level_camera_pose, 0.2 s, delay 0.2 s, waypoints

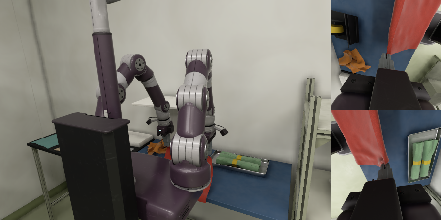R 181 499 974, 6 99 11, 51 -13 85, 1. L -21 501 1096, 7 99 11, -50 13 -86, 2. Base. Camera 1480, -2 27 96, 100 6 0
R545625494506599511551487585001 L495625524507599511450513414002 B500500500

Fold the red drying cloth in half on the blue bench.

R550625502509598517551481584000 L500625533509598516451519415002
